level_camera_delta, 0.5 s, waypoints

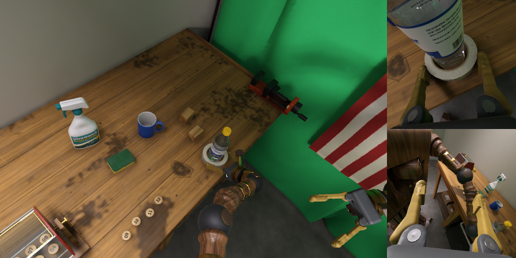R 449 627 187, -91 30 -29, -33 -10 94, 100. L 280 984 524, -45 57 69, 84 1 54, 100. Camera 1005, 14 82 56, 99 -17 0

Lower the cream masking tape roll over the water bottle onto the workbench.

R500500500500500500500 L519478471
